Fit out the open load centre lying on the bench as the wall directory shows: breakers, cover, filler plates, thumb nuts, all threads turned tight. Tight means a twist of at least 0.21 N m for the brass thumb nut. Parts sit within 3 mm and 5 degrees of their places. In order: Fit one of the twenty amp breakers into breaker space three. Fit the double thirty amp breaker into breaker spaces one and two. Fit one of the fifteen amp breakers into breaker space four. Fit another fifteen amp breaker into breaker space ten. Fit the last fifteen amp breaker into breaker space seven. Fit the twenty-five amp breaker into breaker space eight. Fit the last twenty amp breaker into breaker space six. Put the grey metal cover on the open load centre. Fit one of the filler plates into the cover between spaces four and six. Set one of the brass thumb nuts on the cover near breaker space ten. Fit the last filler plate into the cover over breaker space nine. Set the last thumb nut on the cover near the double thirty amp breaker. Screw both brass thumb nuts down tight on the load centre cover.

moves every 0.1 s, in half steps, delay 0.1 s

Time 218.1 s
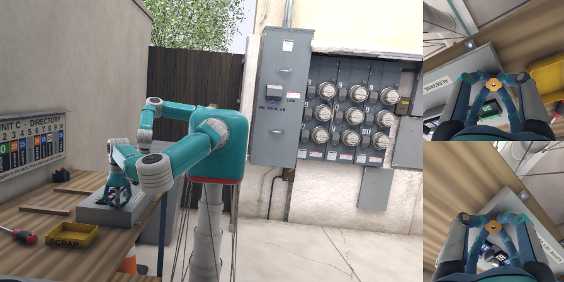C510 R429610568500600500494500400021t500483621i516500621m500518621r482500621e424525634 L420608494501600500531500405021t500517622i517500622m500483621r483500622e465558437

R502496501497560501500t500518489i471500480 L502496501502560501500
R502496501497594501500e501490496 L502494501499594502500r530500479
R502496501497608501500 L502494501499608502500
R501496503497612501500 L500496500502612501500
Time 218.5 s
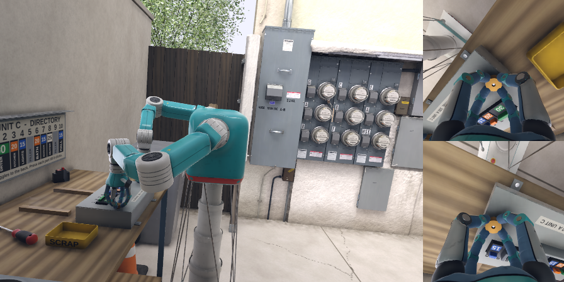C510 R429610568500600500438500421021t500483621i516500621m500518621r482500621e424523634 L420608494500600500472500404021t500517621i517500622m500483621r483500622e465555437

R501496503497612501500 L500496500502612501500
R499496502497612501500 L502494501500612500500
R501496503497610501500e501494498 L502494501500612500500
R501496503496610500500 L500496500502612501500
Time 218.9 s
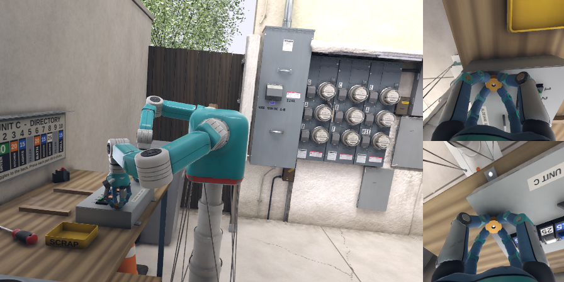C510 R429610568500600500400500492021t500483621i517500621m500518621r483500621e424523633 L420608494500600500410500457021t500517621i517500622m500483621r483500622e464553436

R501496503496612500500e501492496 L502494501502610501500
R501496503497612501500 L502494501502610501500
R501494503497612501500 L502496501502612501500
R501494503497612501500 L501494503500612500500
